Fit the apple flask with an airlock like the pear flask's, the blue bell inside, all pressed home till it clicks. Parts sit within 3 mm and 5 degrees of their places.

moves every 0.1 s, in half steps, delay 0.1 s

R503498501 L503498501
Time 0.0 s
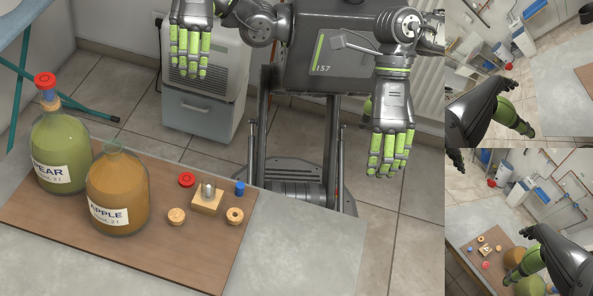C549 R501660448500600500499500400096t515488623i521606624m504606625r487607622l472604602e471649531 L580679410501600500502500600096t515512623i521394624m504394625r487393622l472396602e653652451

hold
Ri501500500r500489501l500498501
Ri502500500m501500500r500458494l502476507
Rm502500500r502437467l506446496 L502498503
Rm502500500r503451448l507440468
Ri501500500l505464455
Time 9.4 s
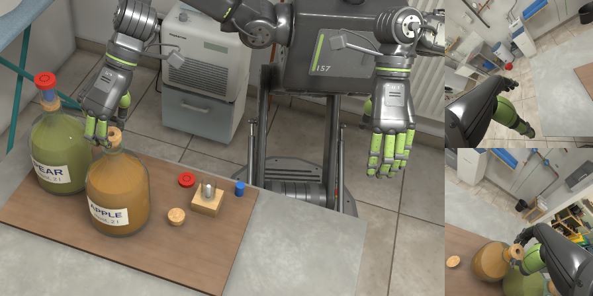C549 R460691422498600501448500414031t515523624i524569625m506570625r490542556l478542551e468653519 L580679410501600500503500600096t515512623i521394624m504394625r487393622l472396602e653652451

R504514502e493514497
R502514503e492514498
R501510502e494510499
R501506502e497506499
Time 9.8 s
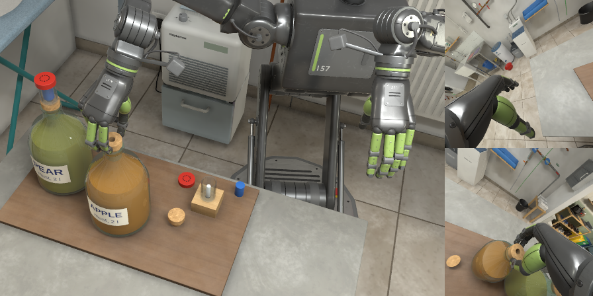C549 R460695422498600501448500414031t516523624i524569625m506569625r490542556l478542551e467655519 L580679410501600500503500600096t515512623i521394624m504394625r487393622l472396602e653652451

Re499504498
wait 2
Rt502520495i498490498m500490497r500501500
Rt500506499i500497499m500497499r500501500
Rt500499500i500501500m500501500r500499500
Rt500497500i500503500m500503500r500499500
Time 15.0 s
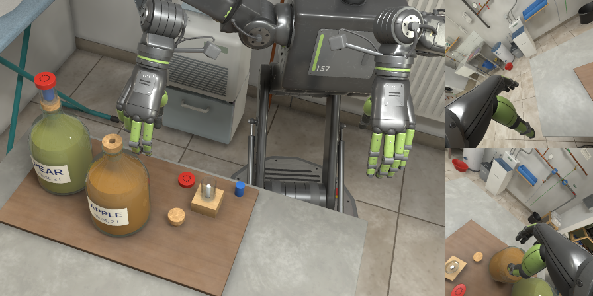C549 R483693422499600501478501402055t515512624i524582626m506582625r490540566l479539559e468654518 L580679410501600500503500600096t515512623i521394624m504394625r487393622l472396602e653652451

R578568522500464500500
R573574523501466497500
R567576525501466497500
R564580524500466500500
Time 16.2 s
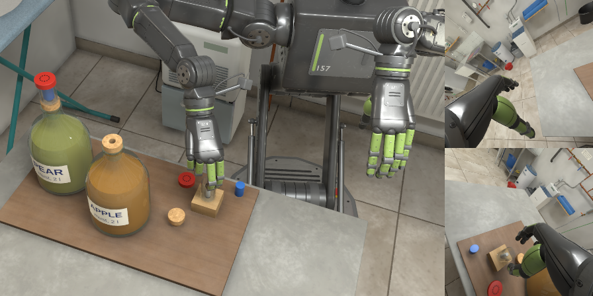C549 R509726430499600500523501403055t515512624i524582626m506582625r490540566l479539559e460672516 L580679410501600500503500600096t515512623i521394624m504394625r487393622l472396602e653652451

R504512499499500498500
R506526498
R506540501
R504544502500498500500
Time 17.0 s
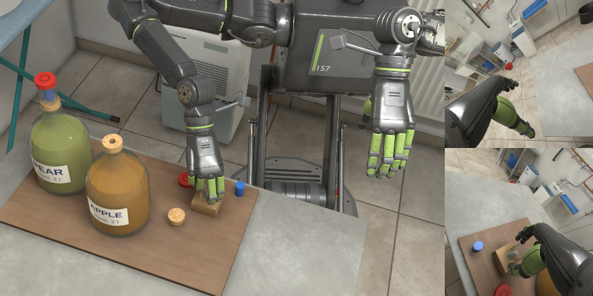C549 R510740430500600500524500403055t515512624i524582626m506582625r490540566l479539559e460675514 L580679410501600500503500600096t515512623i521394624m504394625r487393622l472396602e653652451

R501504502
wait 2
Ri500499500m500499500
Rt500504500i500495500m500495500
hold
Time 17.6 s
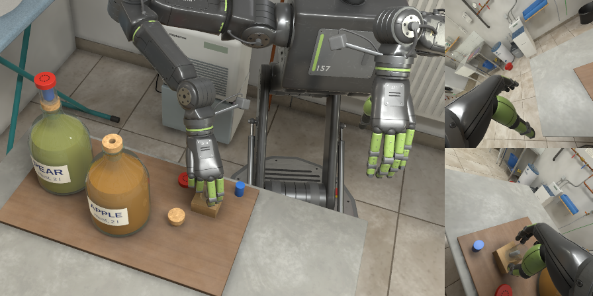C549 R510740430500600500524500403052t515513624i524580626m506580625r490540566l479539559e460675514 L580679410501600500503500600096t515512623i521394624m504394625r487393622l472396602e653652451

Rt500504500i500495500m500495500
Rt500504500i500494500m500495500
Rt500504500i500494500m500495500
Rt500504500i500494500m500495500
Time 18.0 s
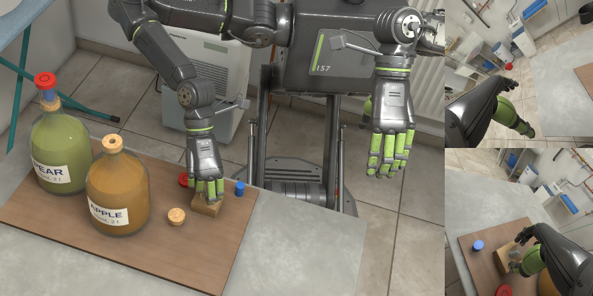C549 R510740430500600500524500403040t515518624i524573626m506573625r490540566l479539559e460675514 L580679410501600500503500600096t515512623i521394624m504394625r487393622l472396602e653652451

Rt500504500i500494500m500495500
Rt500504500i500494500m500495500
Rt500504500i500494500m500495500
Rt500501500i500496500m500495500
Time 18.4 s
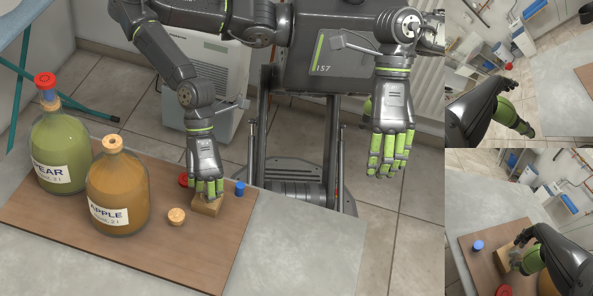C549 R510740430500600500524500403030t515521624i524566626m506567626r490540566l479539559e460675514 L580679410501600500503500600096t515512623i521394624m504394625r487393622l472396602e653652451

Ri499498500m500499500
Rt501513497i499494498m500496498r500500498l500500499
Rt502525493i498489496m500491496r500500497l500500497
Rt503530491i498486495m500488495
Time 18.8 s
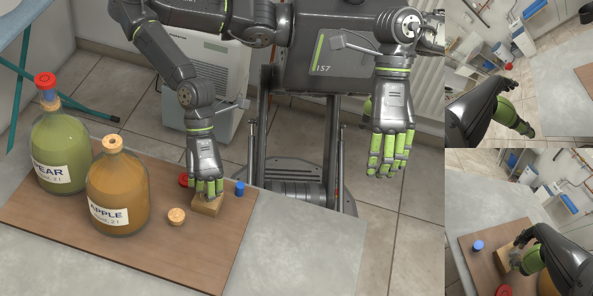C549 R510740430500600500524500403027t515523624i524565625m506566625r490540564l479539558e460675514 L580679410501600500503500600096t515512623i521394624m504394625r487393622l472396602e653652451

R503488501r500500497l501501497
R503472501i498485495m499486494r500500497
R501458502r500500497l501501498
R502452503r500500497l500500498
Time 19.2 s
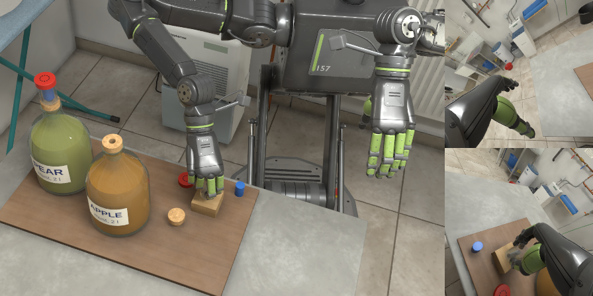C549 R510734430500600500524500403026t515524624i525564625m506566625r491540561l479540555e460674515 L580679410501600500503500600096t515512623i521394624m504394625r487393622l472396602e653652451

R495440503500504500500
R483424504500510500500r500501497l500500498
R468412507500518500500
R453408510500524500500
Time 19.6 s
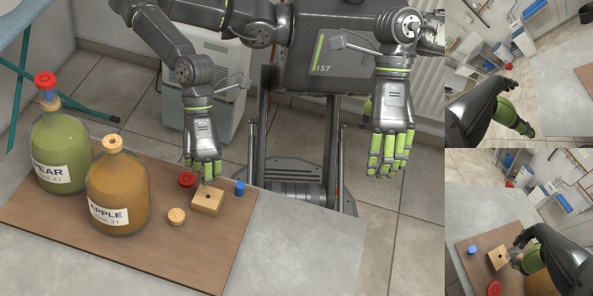C549 R505718431500600500515500401026t515524624i525564625m506566625r491541557l479540552e460672519 L580679410501600500503500600096t515512623i521394624m504394625r487393622l472396602e653652451

R445410511500528500500r499501499l500501499
R441412513500530500500e502494521
R441412513500532500500
R440412511500530500500r500501499l500501499
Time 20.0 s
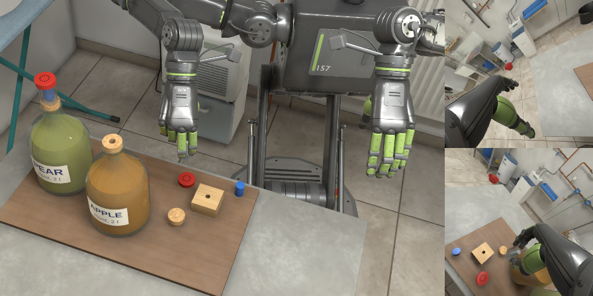C549 R493702432501600499495500400026t515524624i525564625m506566625r490542557l479541552e461670524 L580679410501600500503500600096t515512623i521394624m504394625r487393622l472396602e653652451

R437414511501530502500
R435416508501530502500
R432418503500530500500
R428424498500530500500
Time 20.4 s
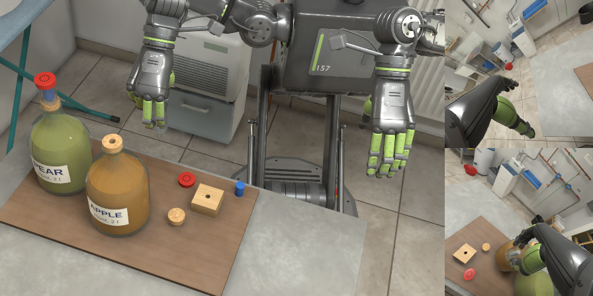C549 R476682433501600500470500404026t515524624i525564625m506566625r490542556l478542551e464660526 L580679410501600500503500600096t515512623i521394624m504394625r487393622l472396602e653652451

R423438487501532502500
R417452474499532503500
R423472468498526501500
R435494464498518501500
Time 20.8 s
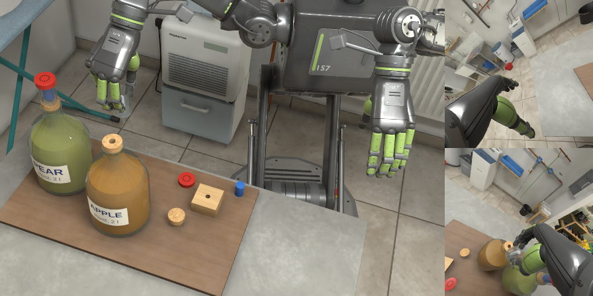C549 R461674428501600500453501412026t515524624i525564625m506566625r490542556l478542551e469650522 L580679410501600500503500600096t515512623i521394624m504394625r487393622l472396602e653652451

R458504473498510501500
hold
R500496500
hold
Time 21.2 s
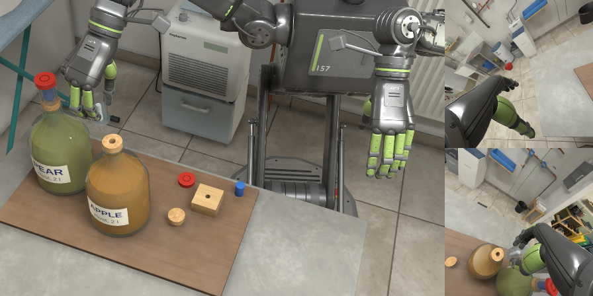C549 R455675424501600500449500414026t515524624i525564625m506566625r490542556l478542551e470649518 L580679410501600500503500600096t515512623i521394624m504394625r487393622l472396602e653652451

hold
R509500499501502502500
R516504494
R522506490504500502500
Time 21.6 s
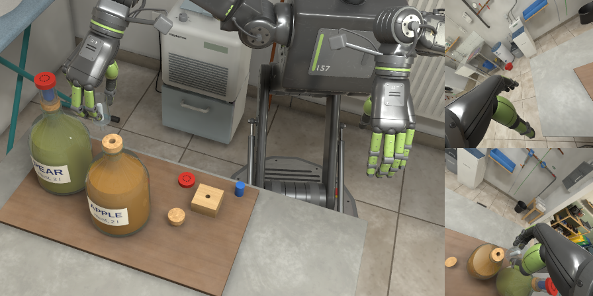C549 R457676423500600501448500415026t515524624i525564625m506566625r490542556l478542551e471648518 L580679410501600500503500600096t515512623i521394624m504394625r487393622l472396602e653652451

R524508489
R519510492501500502500
R512510497
R506510501
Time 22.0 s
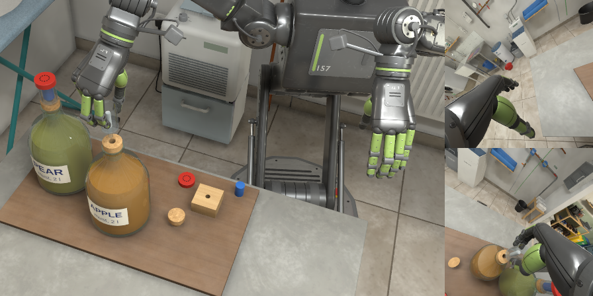C549 R460678421499600502448501415026t515524624i525564625m506566625r490542556l478542551e472647516 L580679410501600500503500600096t515512623i521394624m504394625r487393622l472396602e653652451

R503512501
R501516502500500500500
R501520502
R504522502
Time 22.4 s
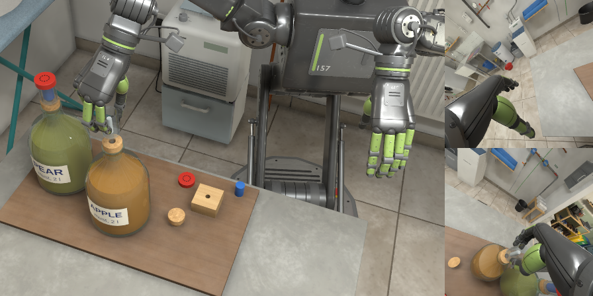C549 R460683421499600502448501415026t515524624i525564625m506566625r490542556l478542551e470649516 L580679410501600500503500600096t515512623i521394624m504394625r487393622l472396602e653652451

R502524503
R502518503
hold
hold
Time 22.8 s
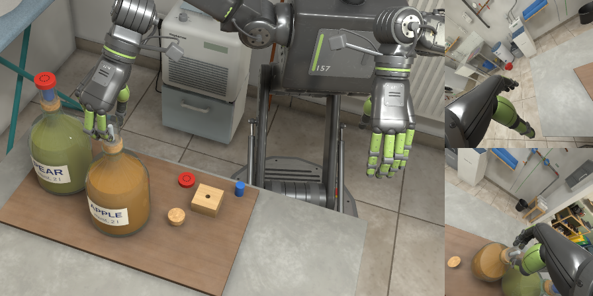C549 R460686421499600502448501415026t515524624i525564625m506566625r490542556l478542551e469651517 L580679410501600500503500600096t515512623i521394624m504394625r487393622l472396602e653652451

hold
hold
Rt502520495i498490497m500491497
Rt500506499i499497499m500497499
Rt500499500i500501500m500501500
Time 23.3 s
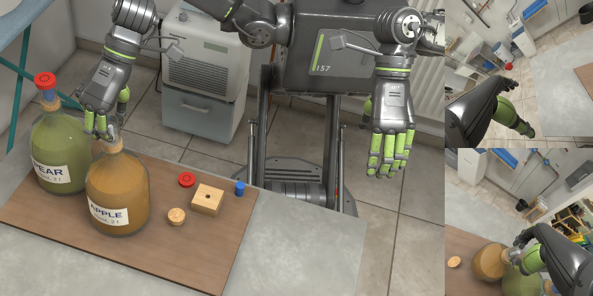C549 R460686421499600502448501415026t515523624i525564625m506566625r490542556l478542551e469651517 L580679410501600500503500600096t515512623i521394624m504394625r487393622l472396602e653652451

Rt500497500i500503500m500503500
Rt500496500i500506500m500506500
Rt500495500i499510500m500507500r500498503l500499501
Rt500499500i499507500m500504500r500498506l501498505
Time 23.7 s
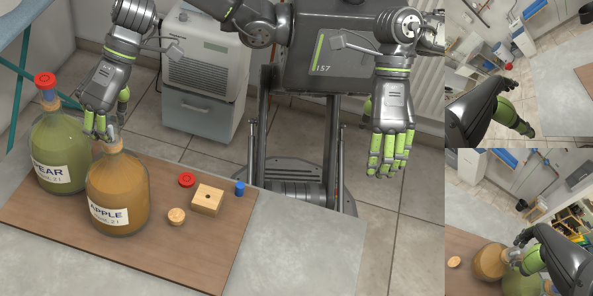C549 R460686421499600502448501415038t515518624i524571626m506572625r490542557l478542551e469651517 L580679410501600500503500600096t515512623i521394624m504394625r487393622l472396602e653652451

Rt500501500i500503500r500499505l500498504
R501492502t500502500l500498505
R501470502i500499500r500500502l500499504
R504450502r500500502l501500504
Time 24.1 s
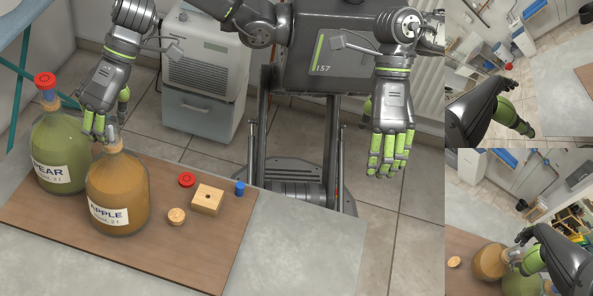C549 R460684421499600502448501415039t515519624i524574625m506574625r490541562l478539557e470650517 L580679410501600500503500600096t515512623i521394624m504394625r487393622l472396602e653652451

R503454505497500499500r500500502l501500502
R502468506r500500502
R501482504497500499500r500500502
Rr500500502
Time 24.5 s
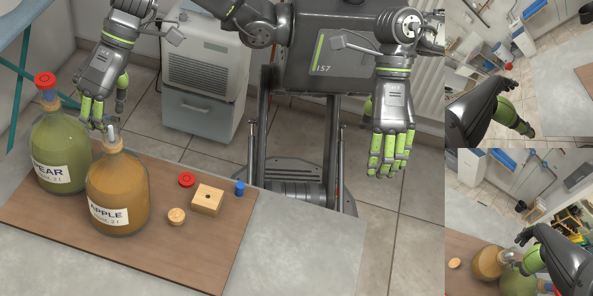C549 R460677422499600501448500415039t515519624i524574625m506574625r490540564l479539559e471647517 L580679410501600500503500600096t515512623i521394624m504394625r487393622l472396602e653652451

R502498503
hold
Rt500507500i500493500m500493500
Rt500503500i500498500m500499500
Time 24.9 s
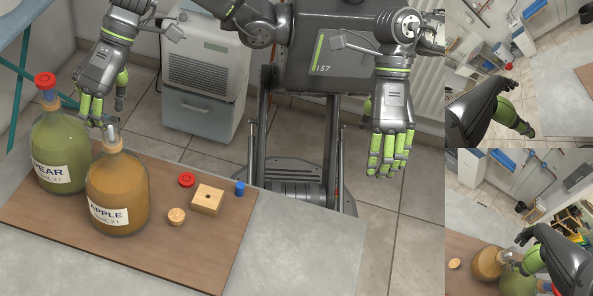C549 R460677422499600500448500415036t515521624i524572626m506572625r490540566l479539559e471647517 L580679410501600500503500600096t515512623i521394624m504394625r487393622l472396602e653652451

Rt501513498i499494499m500494499r500500498l500500499
Rt500504500i500494500m500495500r500499500l500500501
Rt500503500i500495500r500500501
Rt499501501i500496500m500496500r500500501l500500501
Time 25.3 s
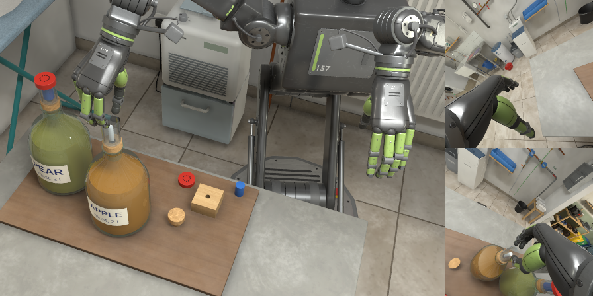C549 R460677422499600500448500415021t516528624i524564625m506565625r490540566l479539560e471647517 L580679410501600500503500600096t515512623i521394624m504394625r487393622l472396602e653652451

Rt499503500m500497500
Rt500509498i499495499m500495499r500500499l500500498
Rt500501500i500501500m501500500r499500500l500500499
Rt501509498i500496499m500496499r500500499l500500499
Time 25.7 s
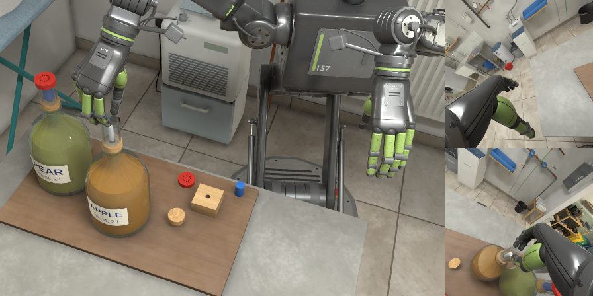C549 R460677422499600500448500415012t515534623i523561625m506561625r490540566l478539559e471647517 L580679410501600500503500600096t515512623i521394624m504394625r487393622l472396602e653652451

R501498502t500497501i501501501m500501501r500500501l500500501
R501506502
R503514501
R504516502m500501500l501500500
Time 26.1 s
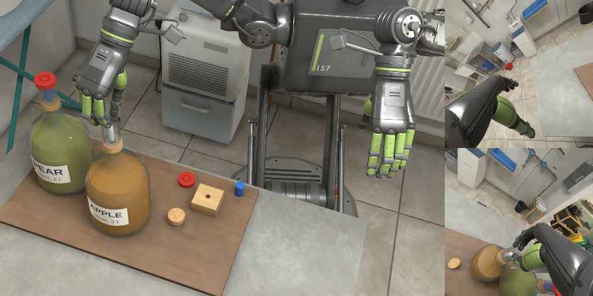C549 R460678422499600500448500415014t515532624i524562626m506561625r490540566l478539560e471648517 L580679410501600500503500600096t515512623i521394624m504394625r487393622l472396602e653652451

R502522503
R501530502
R500534500t500498501
R497538499t500496502
